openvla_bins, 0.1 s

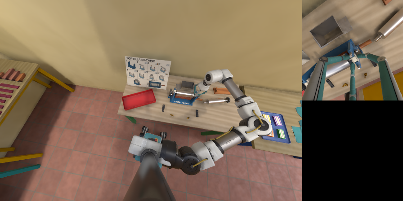R 419 -58 949, 1 36 93, 34 87 -34, 25, tips 0 -17 199, 21 12 199, -14 8 199. Base. Camera 1018, -1 -36 -93

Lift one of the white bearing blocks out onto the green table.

128 128 128 128 128 128 25 128 132 127 125 126 127 130 127 126 128 128 128
